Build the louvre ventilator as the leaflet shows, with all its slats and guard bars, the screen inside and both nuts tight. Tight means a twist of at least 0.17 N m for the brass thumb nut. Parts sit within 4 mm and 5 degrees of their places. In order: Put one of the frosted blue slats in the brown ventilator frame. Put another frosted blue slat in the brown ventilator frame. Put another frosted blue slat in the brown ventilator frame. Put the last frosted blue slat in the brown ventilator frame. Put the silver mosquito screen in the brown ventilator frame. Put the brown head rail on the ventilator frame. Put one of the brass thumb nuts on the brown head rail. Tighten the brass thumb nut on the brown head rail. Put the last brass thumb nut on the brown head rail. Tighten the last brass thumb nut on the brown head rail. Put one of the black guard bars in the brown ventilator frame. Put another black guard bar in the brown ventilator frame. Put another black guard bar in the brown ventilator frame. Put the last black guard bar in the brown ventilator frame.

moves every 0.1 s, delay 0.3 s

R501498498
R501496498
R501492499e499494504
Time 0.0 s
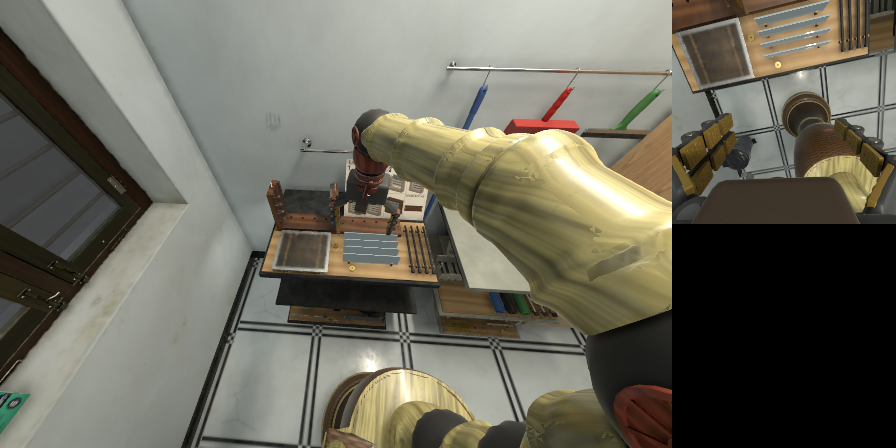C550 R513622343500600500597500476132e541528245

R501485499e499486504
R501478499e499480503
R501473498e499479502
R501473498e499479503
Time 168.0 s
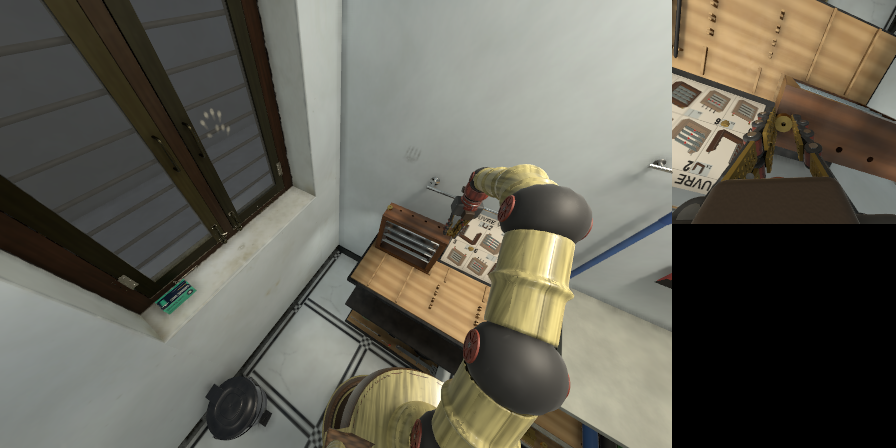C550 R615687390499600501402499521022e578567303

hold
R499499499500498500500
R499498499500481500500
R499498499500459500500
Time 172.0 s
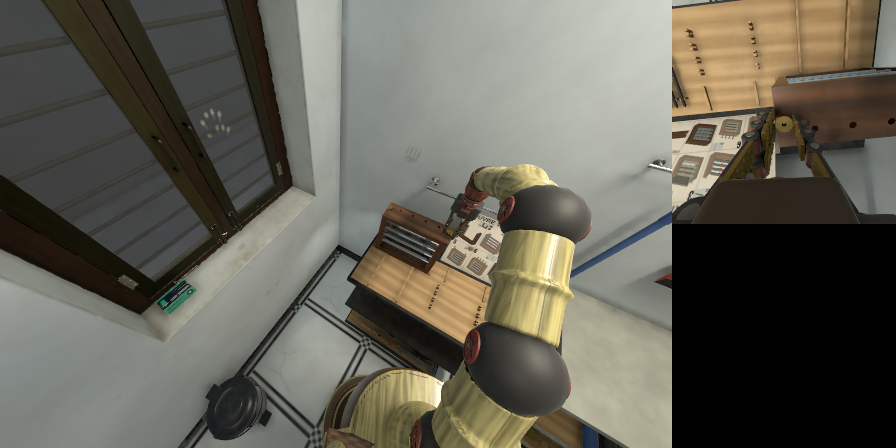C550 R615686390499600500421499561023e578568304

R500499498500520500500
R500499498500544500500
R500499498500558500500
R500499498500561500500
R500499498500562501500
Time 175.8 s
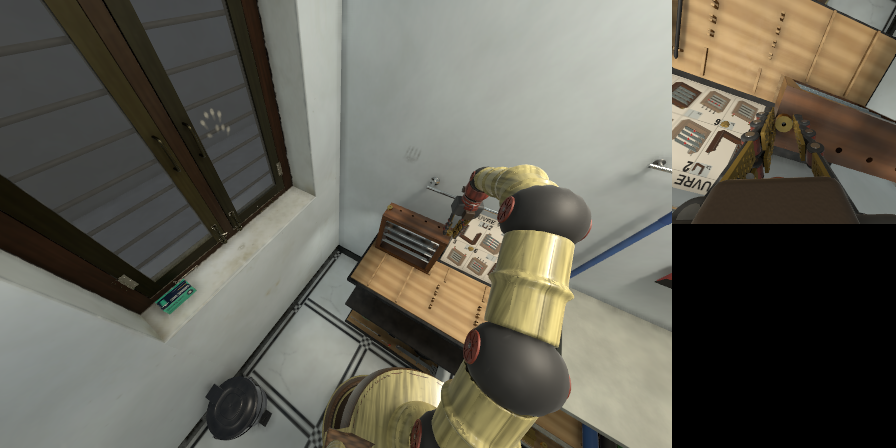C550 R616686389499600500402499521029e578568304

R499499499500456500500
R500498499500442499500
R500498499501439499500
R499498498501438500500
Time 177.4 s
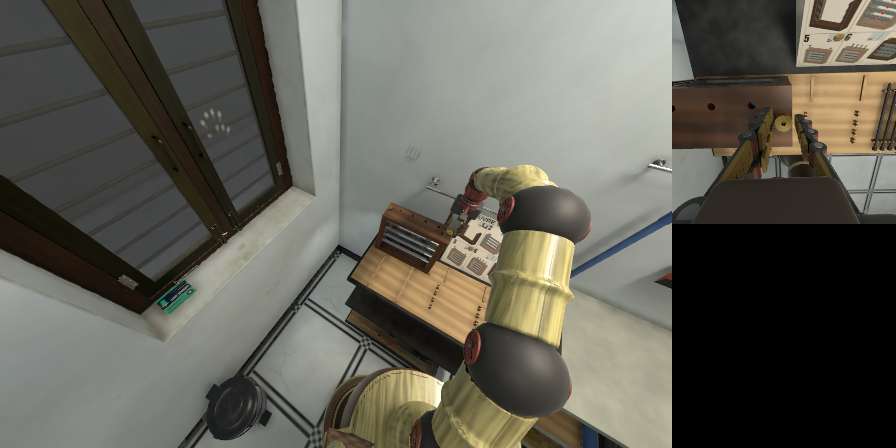C550 R616687390499600500589501455031e578568304

R500498499501438499500
R499498499500438499500
R499498499500438500500
R499499499500439500500
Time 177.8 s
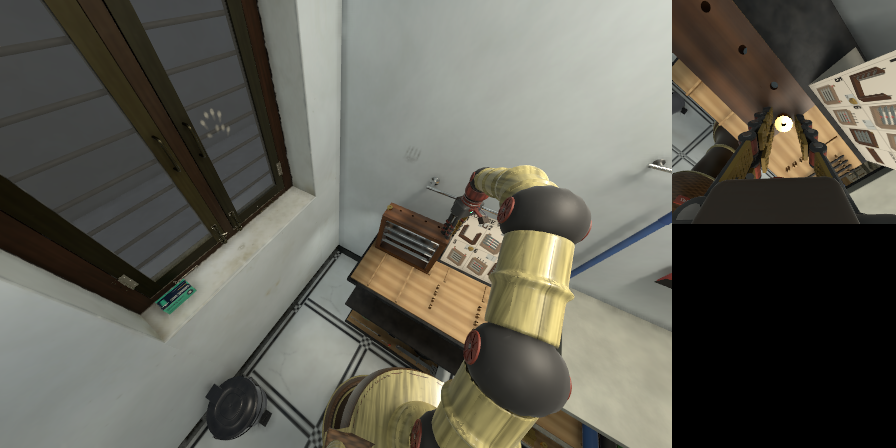C550 R616687390499600501591500541031e578568304

R500499499501439500500
R500498498501438499500
R500498498501438499500
R499498499500439500500
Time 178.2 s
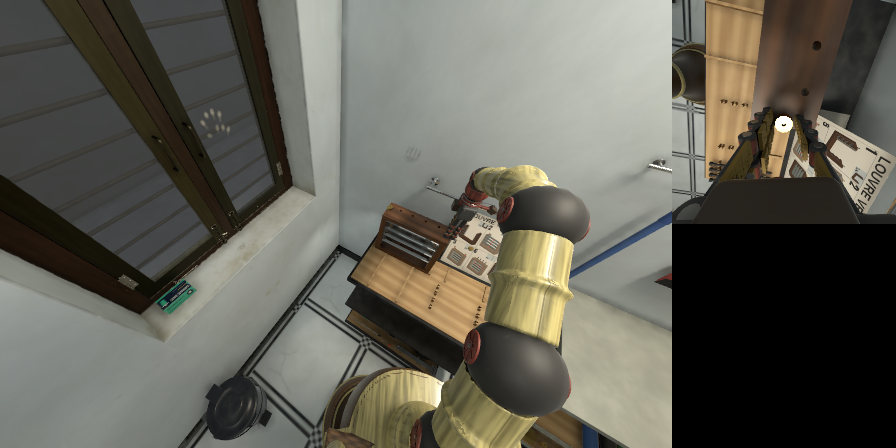C550 R616687390499600500525500597031e578568304

R499499499500440500488
R499498499500458500500
R499498498500482500500
hold
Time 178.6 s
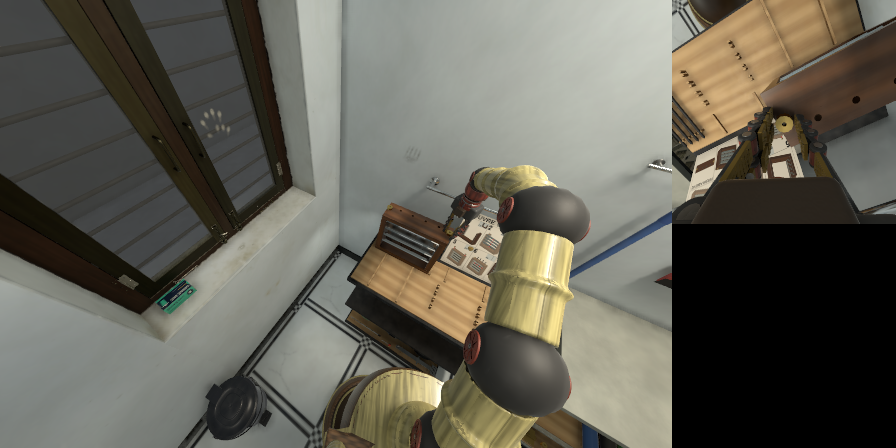C550 R616687390499600500440499580031e578568304

hold
hold
R500498499501502500500
R500498499500520500494
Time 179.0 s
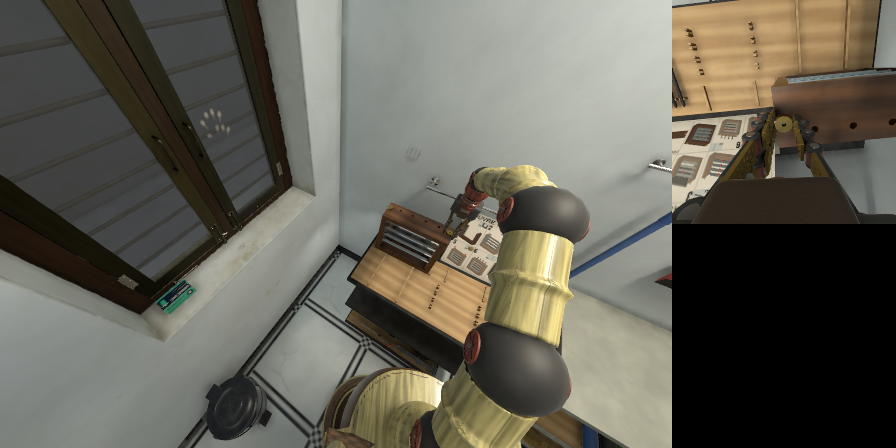C550 R615687390499600500421499561023e578568304

R500498499500544500500
R500498499500558500500
R500498499500561500500
R500498499500562500500
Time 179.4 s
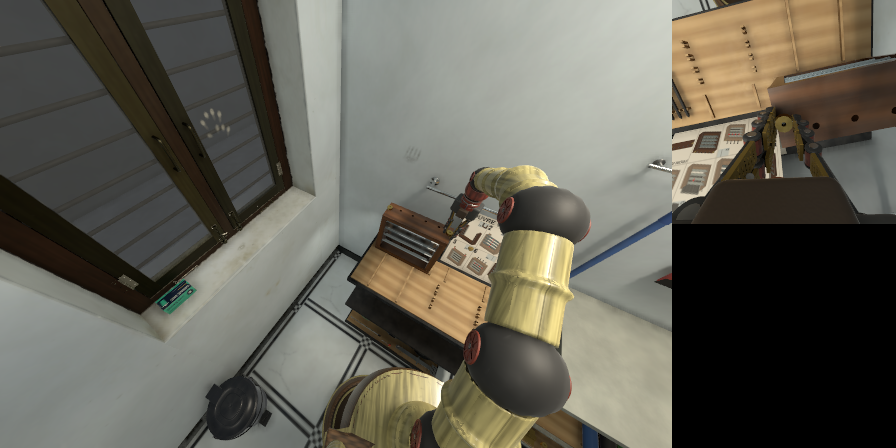C550 R616687390499600500434499575022e578568304

R500498499500562500500
R499498499500562501500
R499498499500561501500
R499498499500561501500
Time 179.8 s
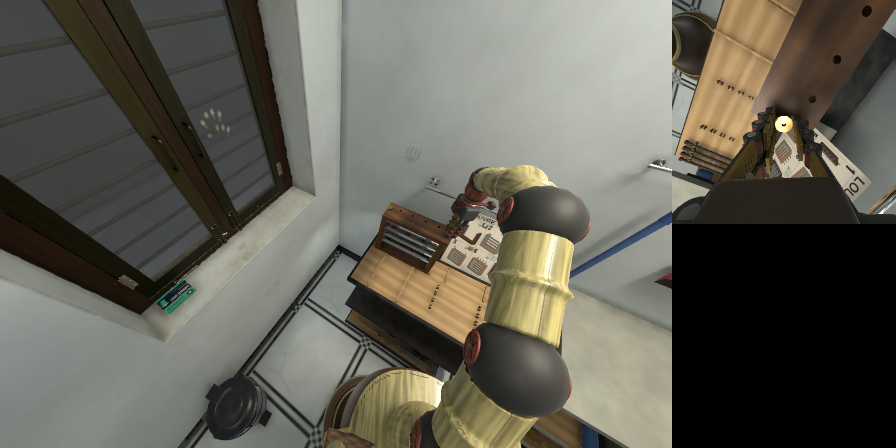C550 R616687390499600501517499598022e578568304

R499498499500562500500
R499498499499562500500
R499498499500562501500
R499498499500562501500
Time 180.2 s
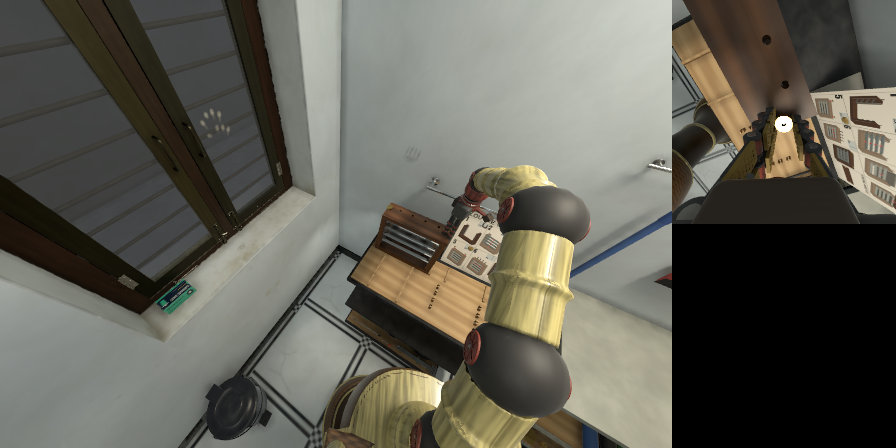C550 R615687390499600501588500548022e578568304

R499498499500562501500
R499498499500561501500
R499498499500561500500
R499498499500562500500
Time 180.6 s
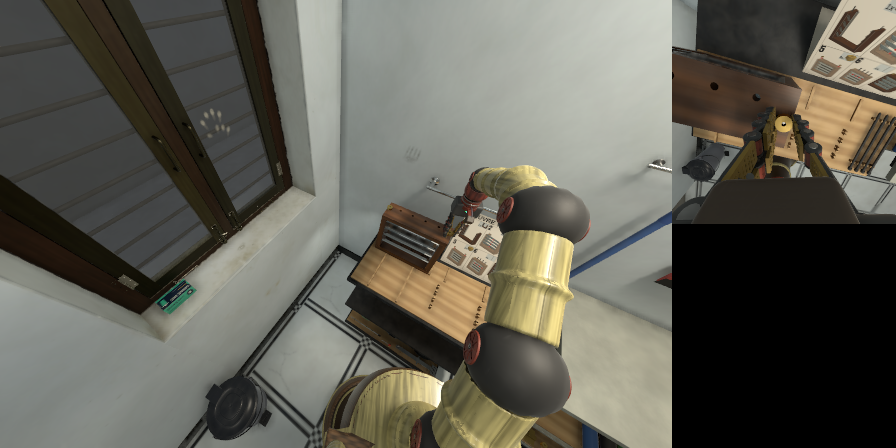C550 R615687390499600500592501461022e578568304

R500498499500562501500
R500498499500562501500
R500498499500562500500
R500498499500561500500
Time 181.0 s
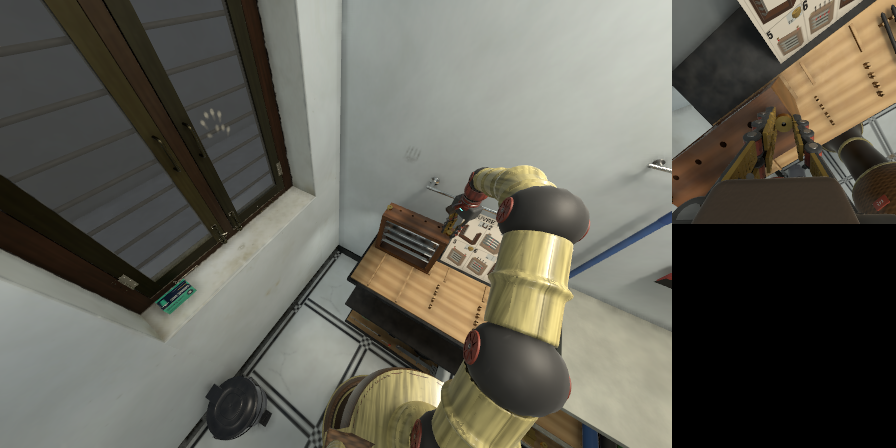C550 R615687390499600500527501404022e578568304

R500498499500561500500
R500498499500562500500
R500498499500562500500
R500498499500562501500
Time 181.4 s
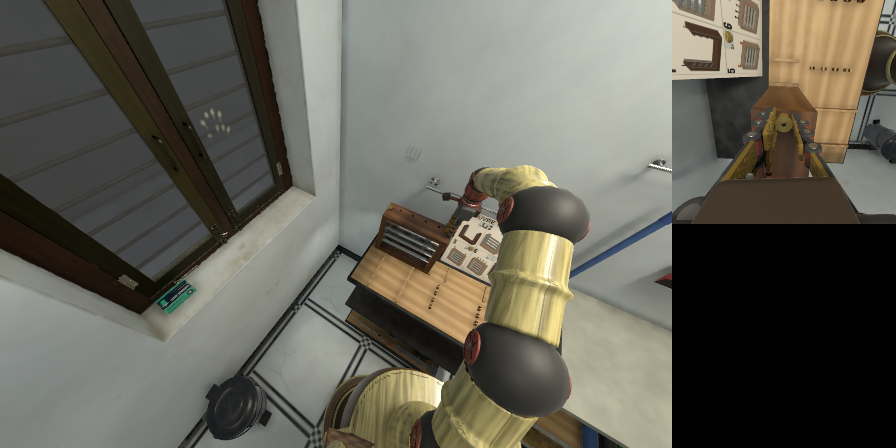C550 R616687390499600501442500418022e578568304

R500498499500560501500
R500498498500541500500
R500498498500518500500
hold
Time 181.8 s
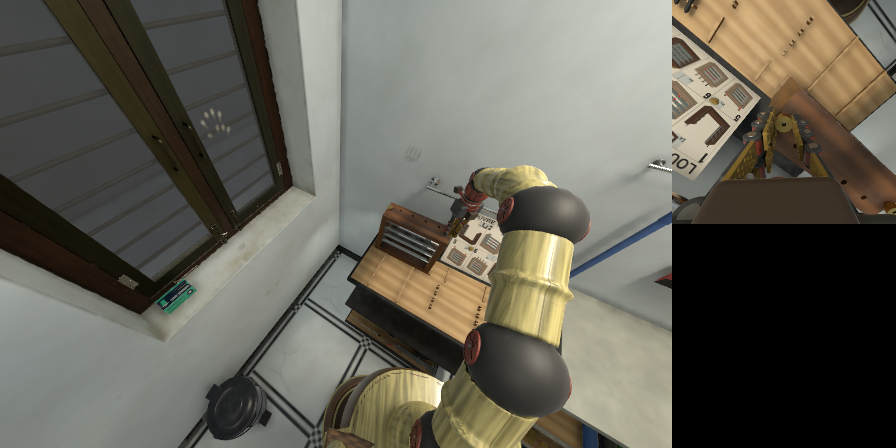C550 R616687390499600501400499494022e578568304

hold
hold
hold
R500498498500500500514
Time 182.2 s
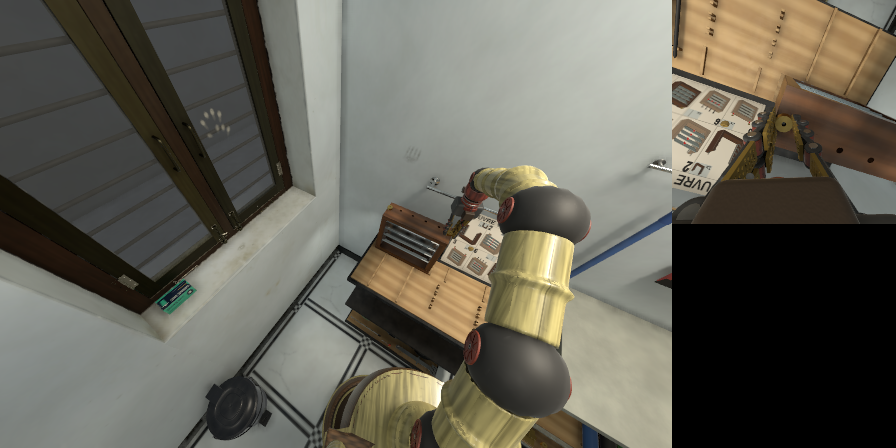C550 R616687390499600501402499521022e578568303

R500498498500500500509
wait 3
R499498499
hold
hold
R500499499500490500500
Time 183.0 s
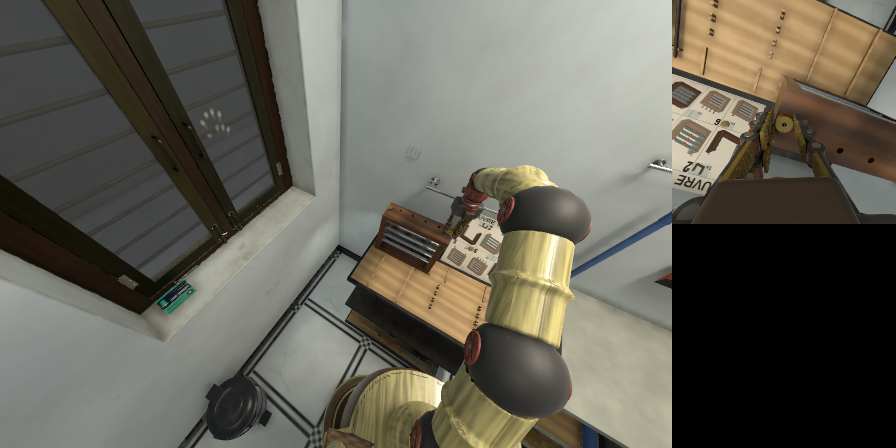C550 R616687389499600501402499521031e578568303

R500498499500468500500
R500498498500448500500
R499498498500440500500
R499498499500438500500
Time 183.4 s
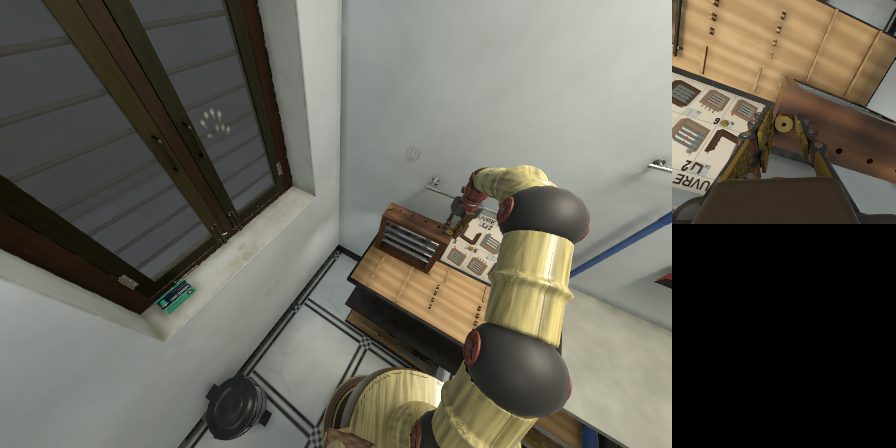C550 R616687390499600501401499516031e578568304

R499498499501438500500
R500498499501438500500
R500499498501439499500
R500498499501439499500
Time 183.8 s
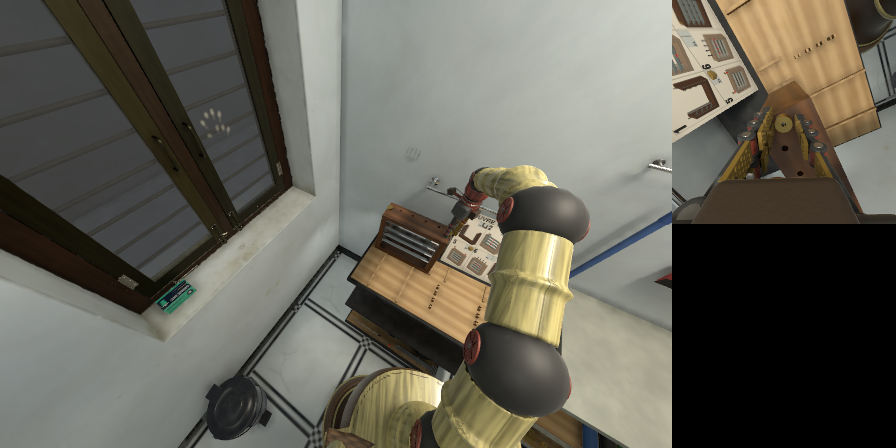C550 R615687390499600500421499439031e578568304

R499498499500438500500
R499498499500438500500
R500499499500438499500
R500499498501439499500
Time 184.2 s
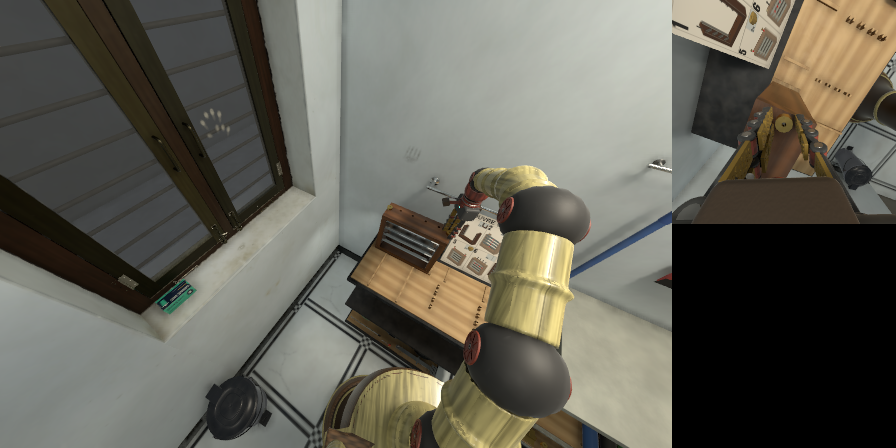C550 R616687390499600501498501400031e578568304

R499498498501439500500
R499498498500438500500
R500497499500438499500
R500498500500438499500
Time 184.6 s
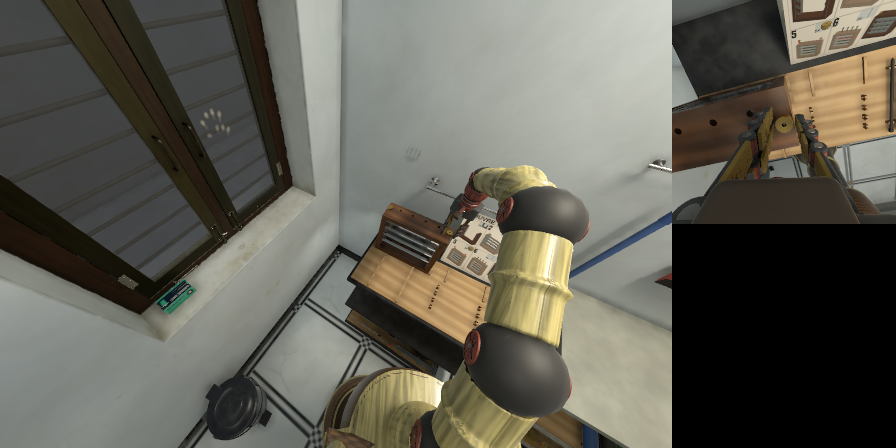C550 R616687390499600501577501436031e578568304

R499498499500439500500
R499499498500439500500
R500498498501438500500
R500498498501438500500
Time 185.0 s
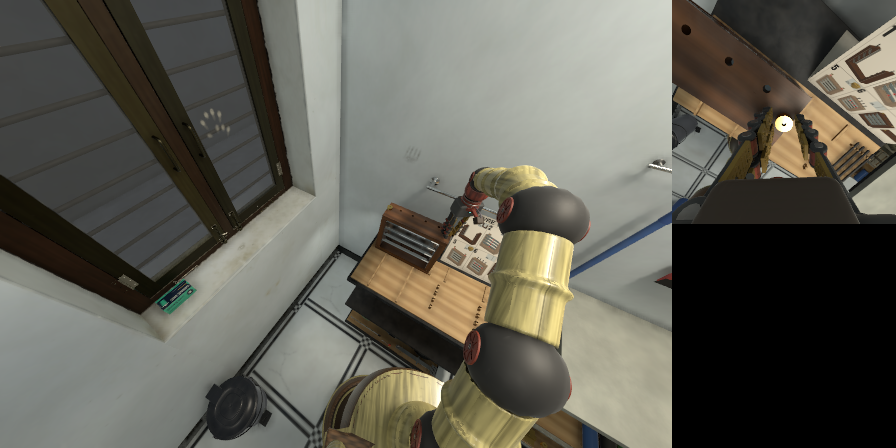C550 R616687390499600500598501520031e578568304

R499498499501439500500
R499499499501439499500
R499499499501438499500
R500498499500438499500
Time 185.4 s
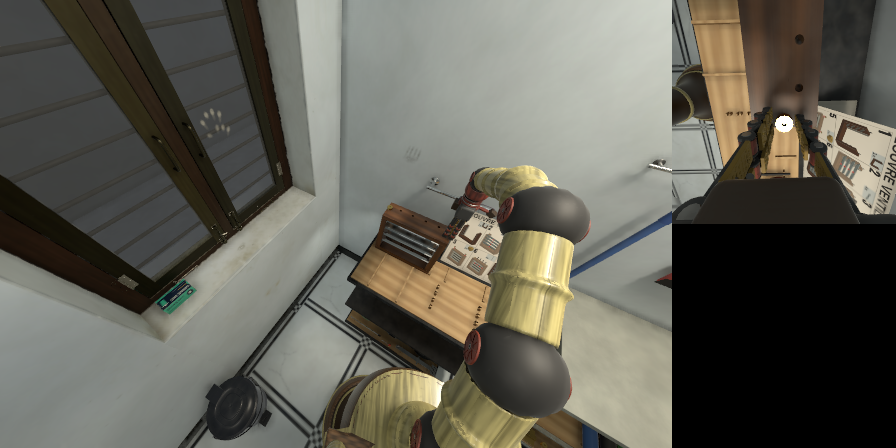C550 R616687390499600500545500589031e578568304

R500497499500438500500
R499498499500448500487
R499499498501471500500
hold
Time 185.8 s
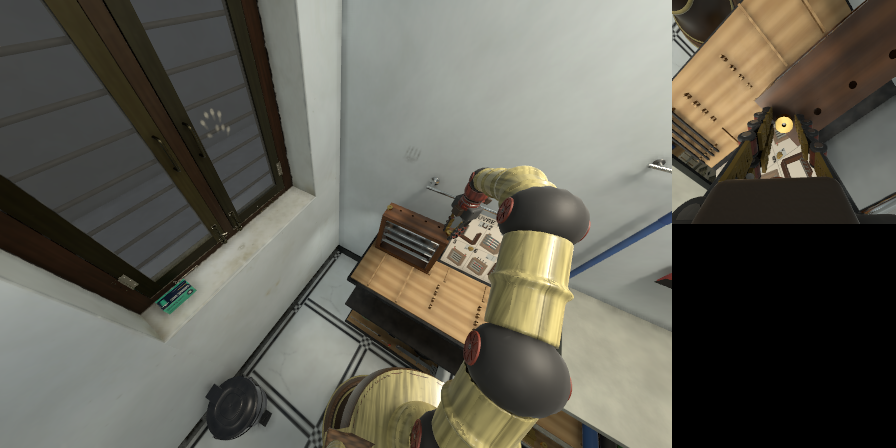C550 R615687390499600500459499591031e578568304

R500497499500499500500
R500497499
hold
hold
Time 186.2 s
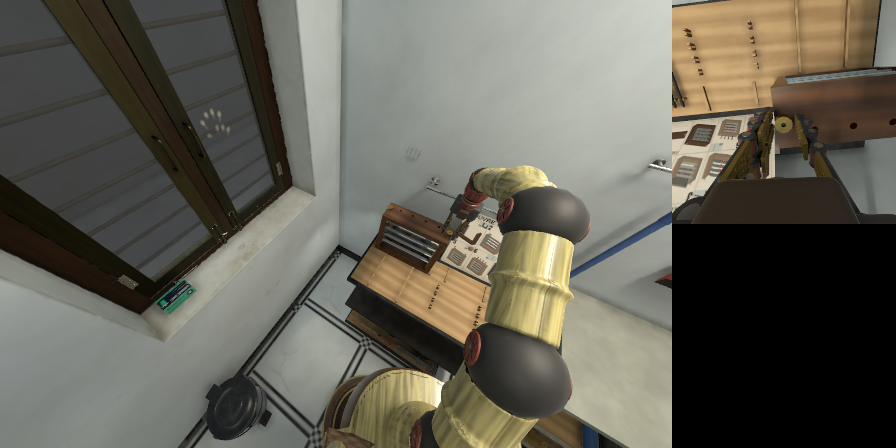C550 R615687390499600501421499561031e578568303

hold
R500499498500509500494
R500499498500532500500
R500499498500552500500
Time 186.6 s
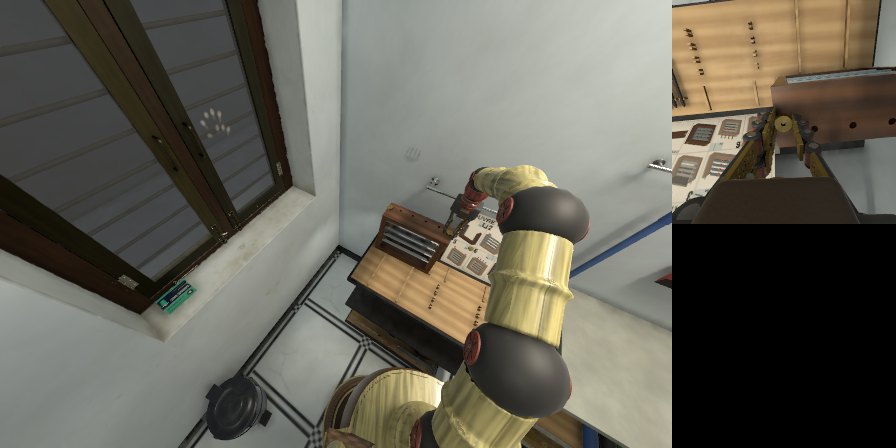C550 R615687390499600500421499561023e578568304

R500499498500561500500
R500499498500562501500
R499499498500562501500
R499499498499561501500
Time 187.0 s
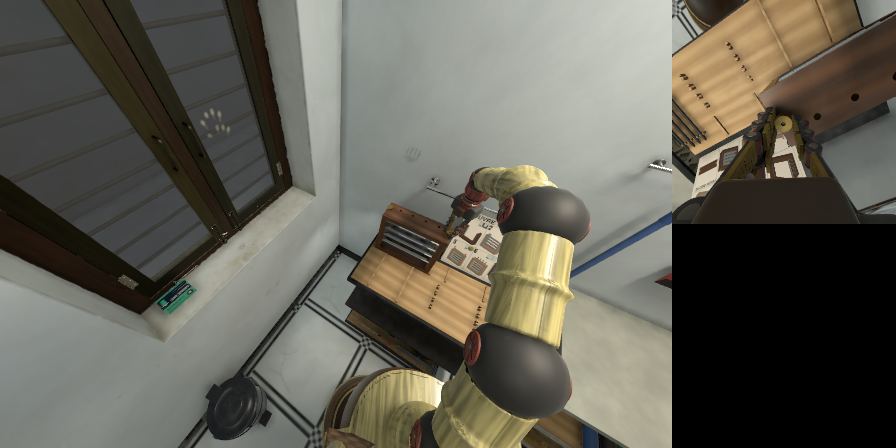C550 R616687390499600501462499593023e578568303

R499499498499561501500
R499499498499562501500
R499499498499562500500
R499499498499562500500
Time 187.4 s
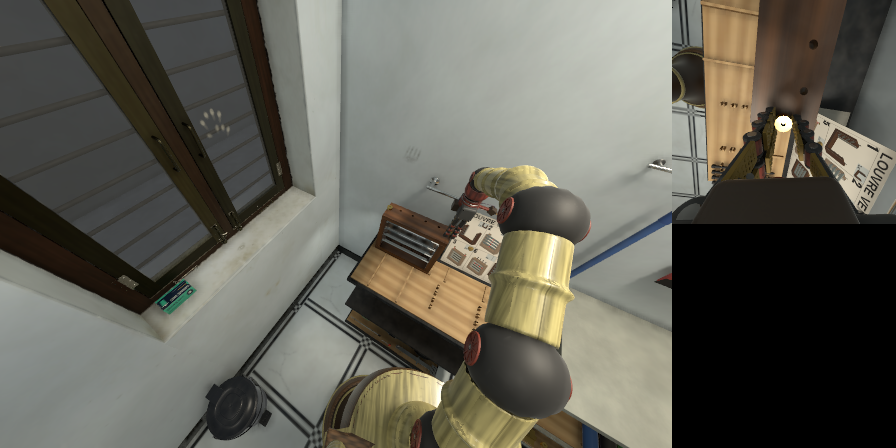C550 R615687390499600501548500587022e578568303

R498499498500562501500
R498499498500562501500
R498499499500561501500
R498499499500561501500
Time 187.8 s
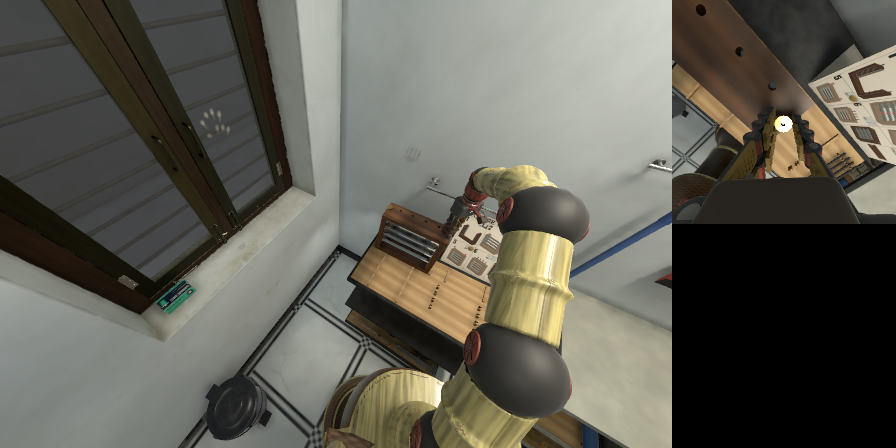C550 R616687390500600500599500516022e578568304

R498499499500562501500
R498499499500562501500
R498499499500562501500
R499499499500562501500
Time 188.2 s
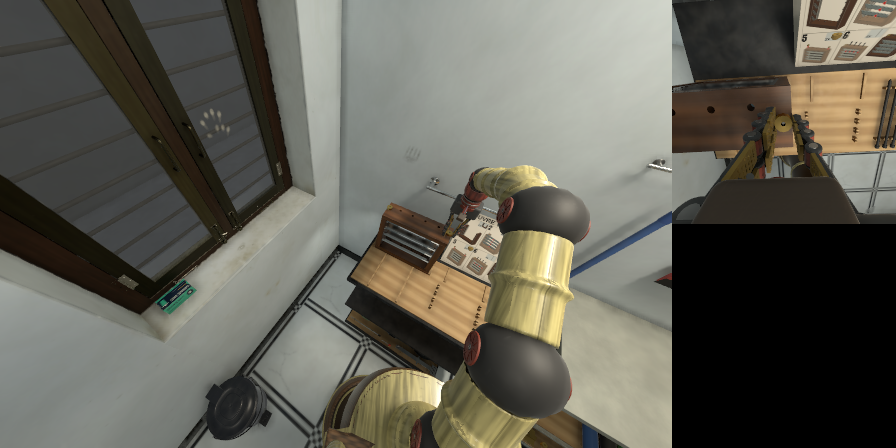C550 R615687390499600501574501433022e578568304

R499499499500561501500
R499499499500561501500
R499499500500562500500
R499499500500562500500
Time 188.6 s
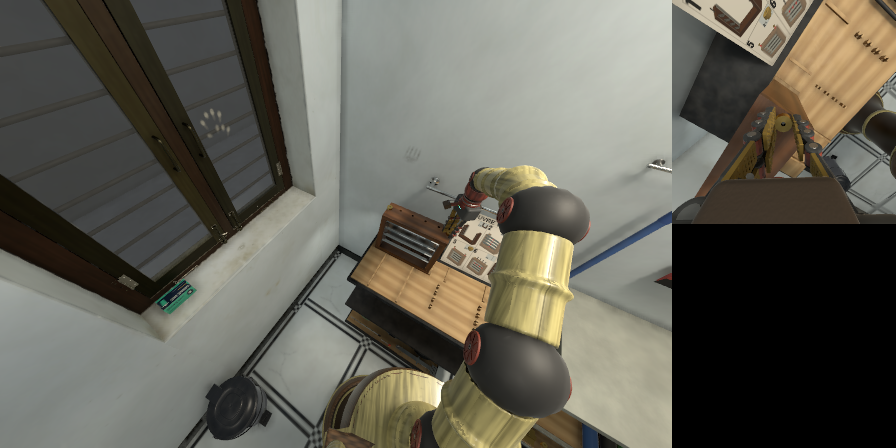C550 R616687390499600501494500400022e578568304

R499499499500562500500
R499499499500562501500
R500499499500561501500
R500499499500552501500
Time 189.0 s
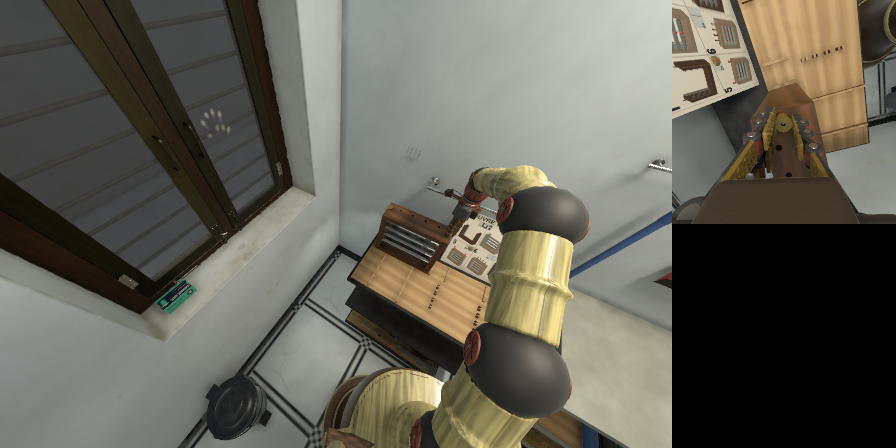C550 R615687390499600501418500442022e578568304

R500499499500530500500
hold
hold
R500499499500500500515
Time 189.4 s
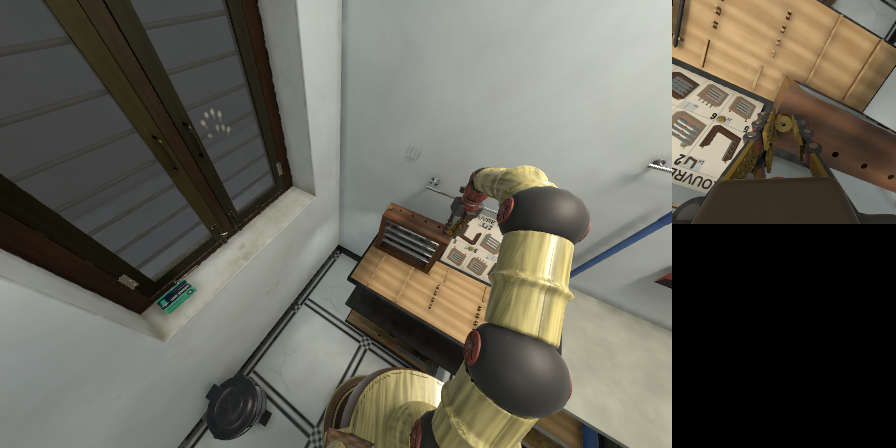C550 R616687390499600501402499518022e578568304

R500499499500500500508
hold
hold
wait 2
R499498498500498500500
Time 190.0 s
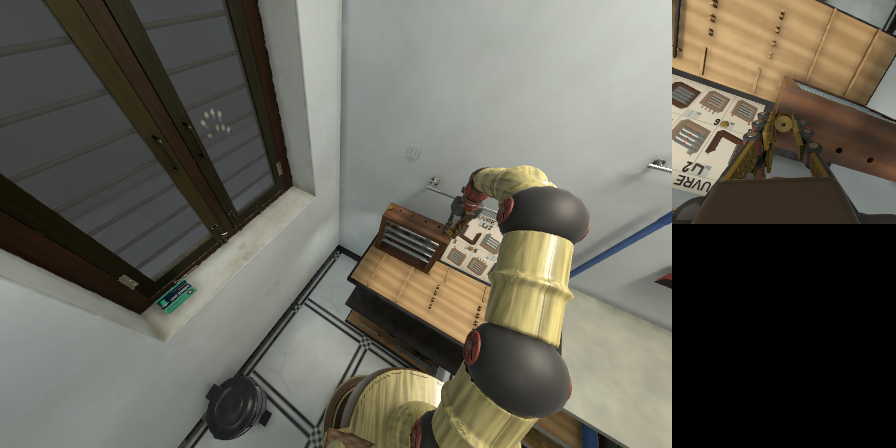C550 R616687390499600501402499521023e578568304

R499497498500480500500
R499498498500456500500
R500498499500442499500
R500499499501439499500
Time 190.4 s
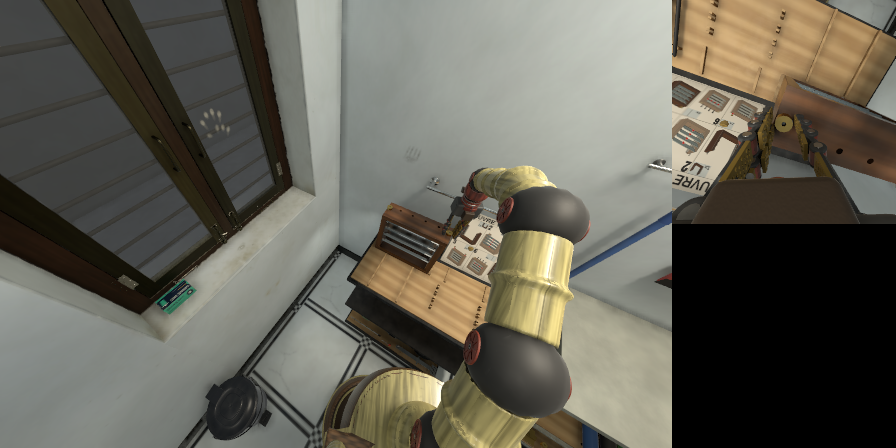C550 R615687390499600501401499517031e578568304

R499498499501438500500
R499498498500438500500
R500498499500438500500
R500498499500439500500
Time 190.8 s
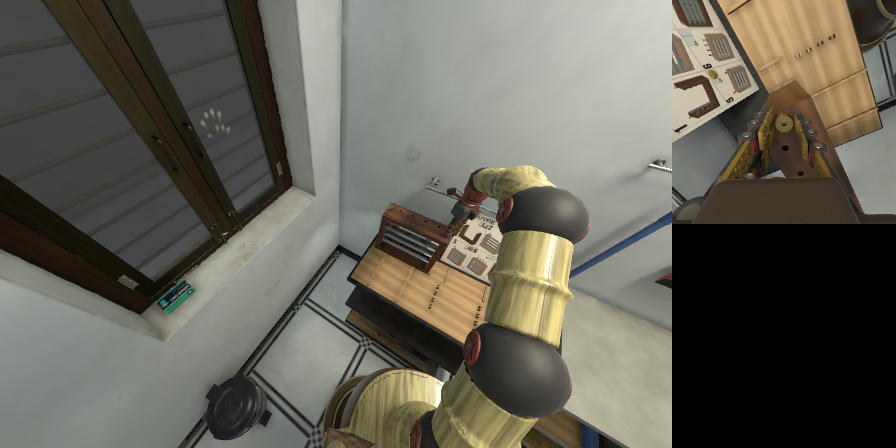C550 R615687390499600501420500439031e578568304

R500498499500439500500
R499499499501438499500
R499499498501438499500
R499498498500438500500
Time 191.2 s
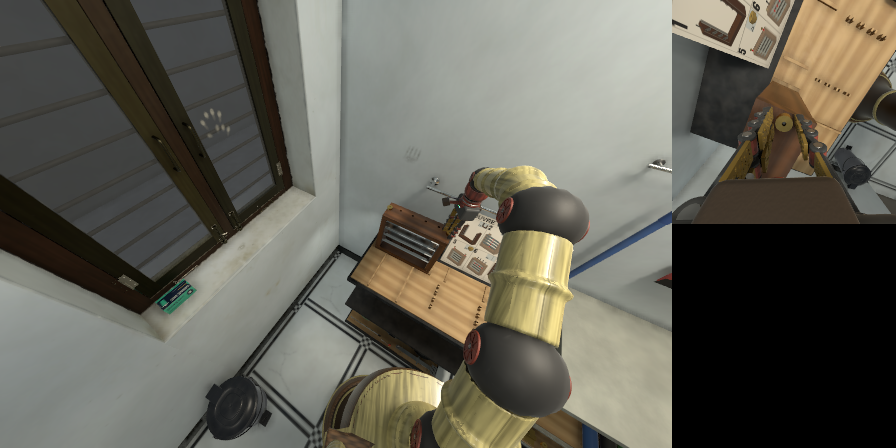C550 R615687390499600500498500400031e578569304

R500497499500439500500
R500498499500439500500
R500499499501438499500
R500499499501438499500
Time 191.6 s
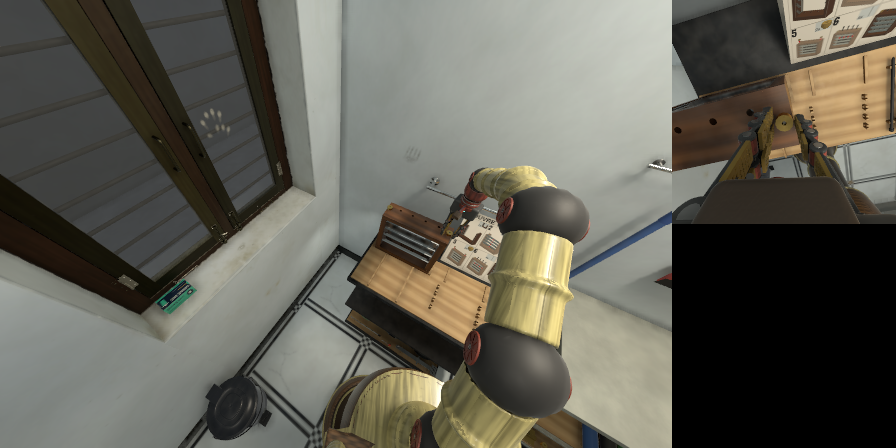C550 R615687390499600500577501436031e578568304

R499499498500439500500
R499498498500439500500
R500498499501438500500
R500498499501438499500
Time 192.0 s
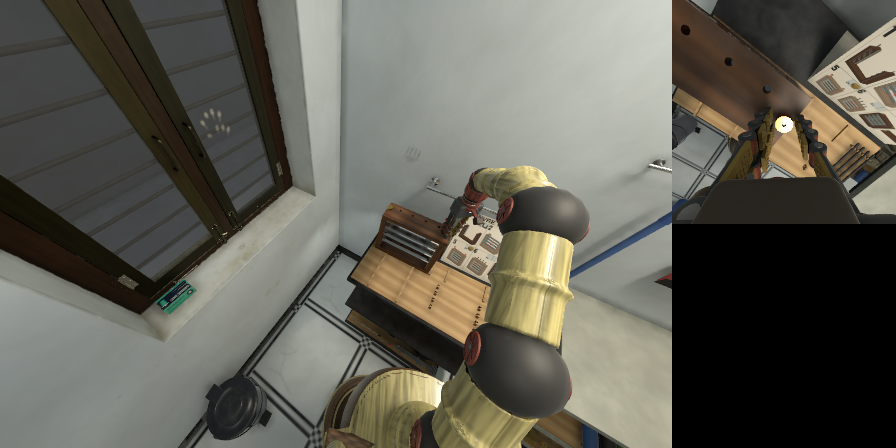C550 R615687390499600501598501520031e578568304

R500499499501438499500
R499498499500438499500
R499498499500439500500
R499498499500439500500
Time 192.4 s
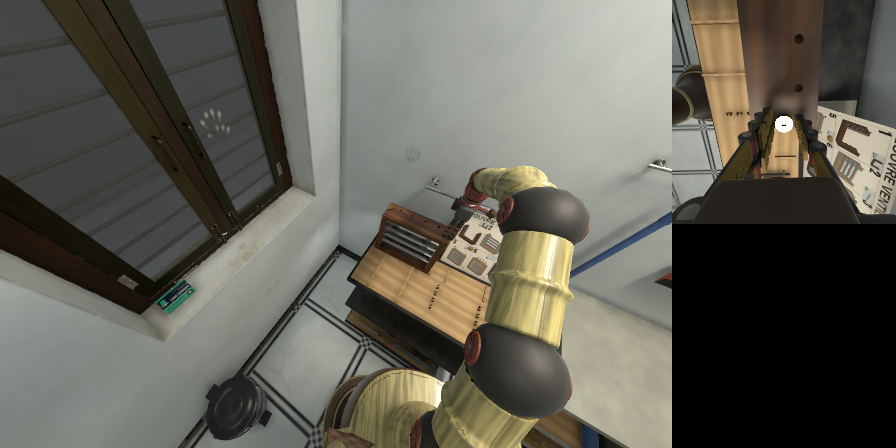C550 R615687390499600501545500589031e578568304

R500499498501439500500
R500499498501440500479
R500498498501458500500
R500498499500482499500
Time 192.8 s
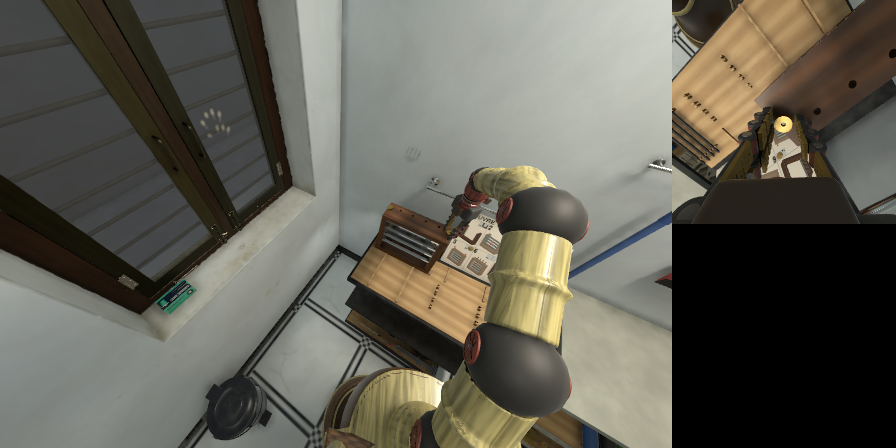C550 R615687390499600500459499591031e578569304

hold
R499498499500500500500
hold
hold
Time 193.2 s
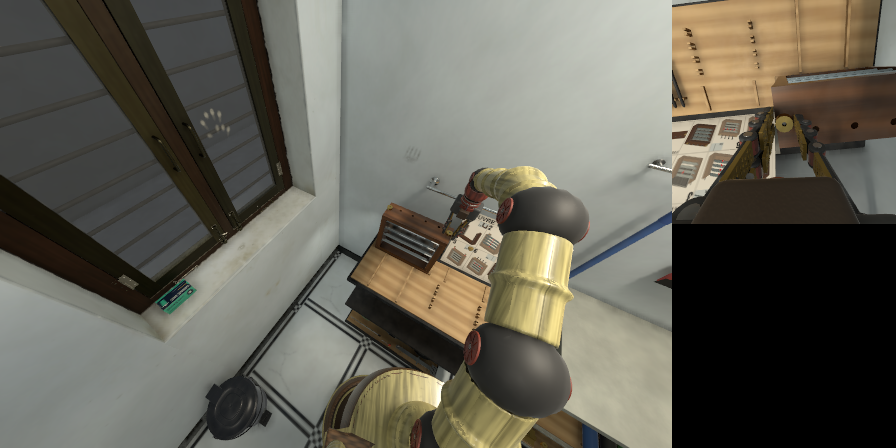C550 R616687390499600500421499561026e578569304

hold
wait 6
R499497498500520500500
R499497498500540500500
R499497498500549500500
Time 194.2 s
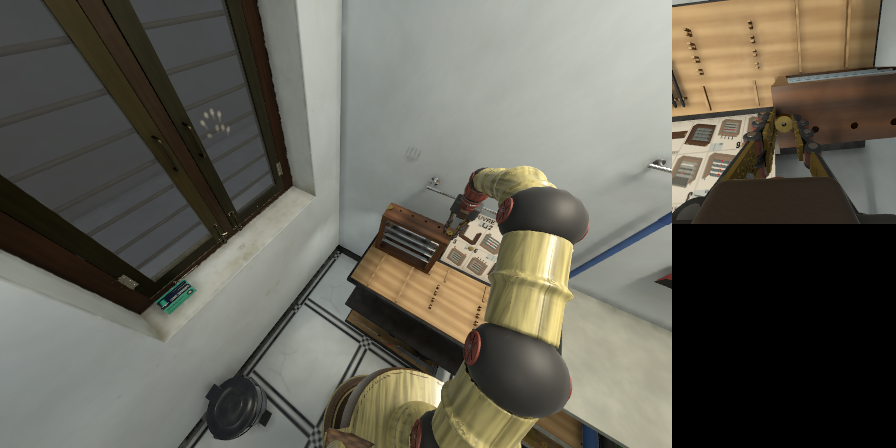C550 R616687390499600500421499561022e578569304

R499497498500549500500
R499497498500549501500
R499497498500549501500
R499497499500550501500
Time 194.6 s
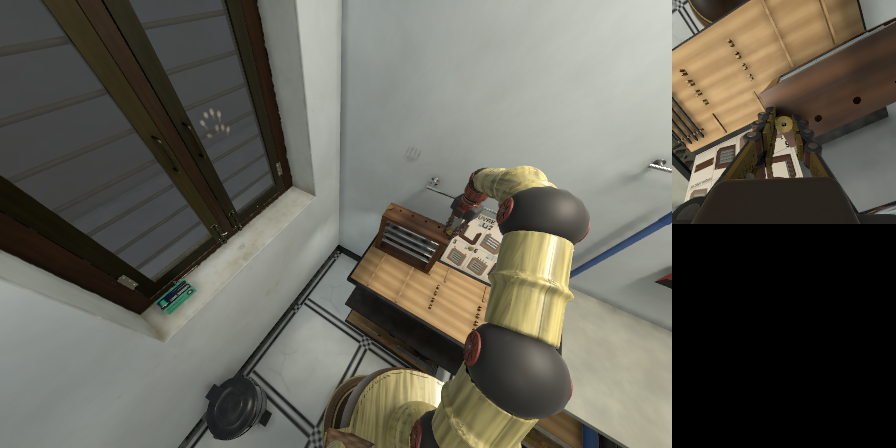C550 R615688389499600501456499590022e578568303

R499497499499550500500
R499497499499549501500
R499497499500548501500
R499497499500541501500
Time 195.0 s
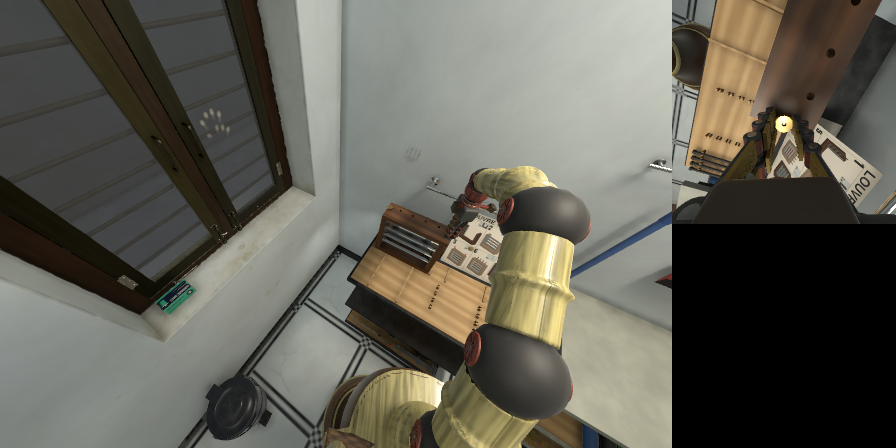C550 R615688389499600501526499596022e578568303

R499497499500533501500
R499497499500529501500
R499497499500529501500
R499497499500529501500
